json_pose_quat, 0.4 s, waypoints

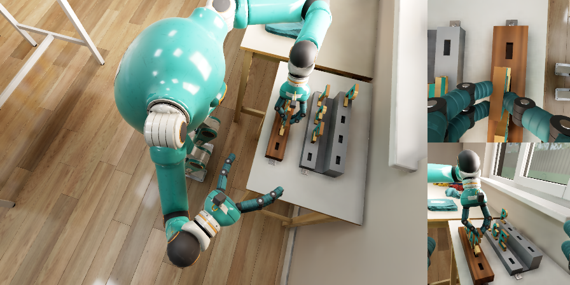R 341 -301 1078, 44 89 -7, 88 -42 22, 126, tips 0 -75 146, 12 74 147, -12 74 147. L 421 -19 932, 16 -29 -94, -99 -1 -17, 7, tips 0 11 145, 12 -12 146, -12 -13 146. Base. Camera 293 -469 1647, -12 36 -92, 95 31 0
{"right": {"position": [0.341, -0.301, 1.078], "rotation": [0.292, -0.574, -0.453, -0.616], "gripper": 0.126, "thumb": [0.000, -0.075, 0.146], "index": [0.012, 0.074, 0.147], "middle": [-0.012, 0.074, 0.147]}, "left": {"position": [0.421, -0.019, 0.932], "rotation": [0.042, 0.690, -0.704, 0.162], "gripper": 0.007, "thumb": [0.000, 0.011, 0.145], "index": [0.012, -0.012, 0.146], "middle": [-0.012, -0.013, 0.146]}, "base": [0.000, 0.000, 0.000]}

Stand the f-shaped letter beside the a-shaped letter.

{"left": {"position": [0.421, -0.020, 0.930], "rotation": [0.042, 0.695, -0.700, 0.158], "gripper": 0.000, "thumb": [0.000, -0.005, 0.137], "index": [0.012, 0.001, 0.140], "middle": [-0.012, -0.001, 0.142]}}
